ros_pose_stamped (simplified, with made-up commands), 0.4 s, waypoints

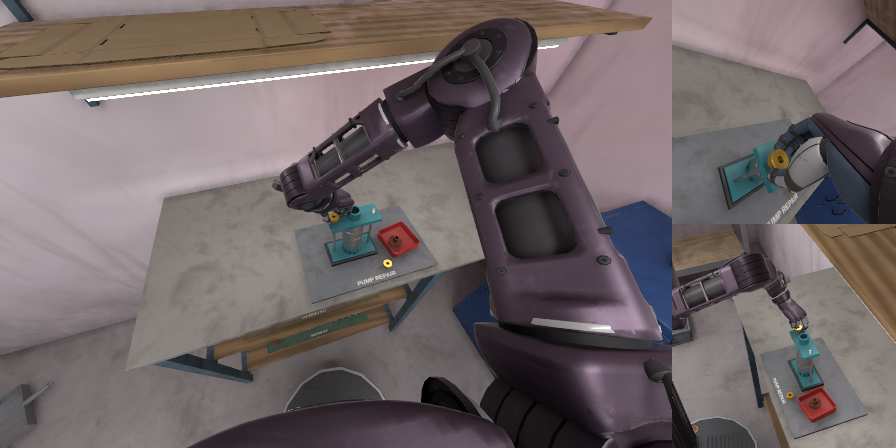R 492 -49 1092, 1 0 -100, 69 -72 0, 22, tips 13 21 105, 21 56 106, 5 57 106, -9 35 47, -18 35 43. Base. Head -7 52. Camera 127 -11 1525, 62 -7 -78, -12 -99 0
pose: {position: {x: 0.4917, y: -0.0490, z: 1.0921}, orientation: {x: 0.928, y: 0.374, z: 0.003, w: 0.001}}
gripper: {position: 0.0223}
thumb: {thumb_x: 0.0128, thumb_y: 0.0213, thumb_z: 0.1046}
index: {index_x: 0.0208, index_y: 0.0558, index_z: 0.1060}
middle: {middle_x: 0.0055, middle_y: 0.0565, middle_z: 0.1060}
ring: {ring_x: -0.0085, ring_y: 0.0349, ring_z: 0.0473}
little: {little_x: -0.0182, little_y: 0.0346, little_z: 0.0430}
base: {forward: 0.0000, left: 0.0000, turn_left: 0.000}
head: {pan: -0.122, tilt: 0.901}

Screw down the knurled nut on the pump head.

pose: {position: {x: 0.4907, y: -0.0479, z: 1.0920}, orientation: {x: 0.757, y: 0.654, z: 0.002, w: -0.001}}
gripper: {position: 0.0327}
thumb: {thumb_x: 0.0128, thumb_y: 0.0174, thumb_z: 0.1045}
index: {index_x: 0.0197, index_y: 0.0620, index_z: 0.1052}
middle: {middle_x: 0.0054, middle_y: 0.0632, middle_z: 0.1050}
ring: {ring_x: -0.0085, ring_y: 0.0336, ring_z: 0.0523}
little: {little_x: -0.0182, little_y: 0.0339, little_z: 0.0476}
